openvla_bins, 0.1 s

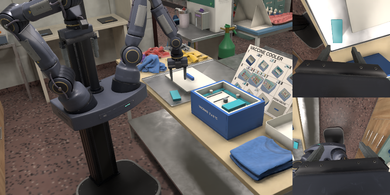R -238 -144 1105, 10 87 48, -77 37 -52, 110. L 186 -113 1716, 10 87 48, 99 -10 -3, 65. Base. Camera 883, -10 -87 -48

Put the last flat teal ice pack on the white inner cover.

128 128 128 128 128 128 255 126 139 140 127 123 126 151 128 128 128
